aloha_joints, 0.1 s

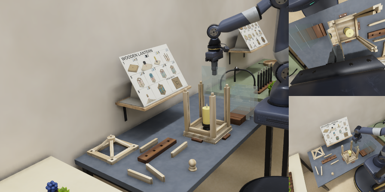R joints -28 12 97 0 71 28, 374 167 1051, 0 0 -100, 0 100 0, 3. Torso joints 494. Base. Camera -384 1561 1462, 65 -70 -31, -75 -65 -9
[-0.488, 0.209, 1.688, -0.001, 1.244, 0.489, 0.02, 0.494, 0.000, 0.000, 0.000]

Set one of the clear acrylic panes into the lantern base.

[-0.488, 0.270, 1.771, -0.001, 1.099, 0.489, 0.00, 0.494, 0.000, 0.000, 0.000]
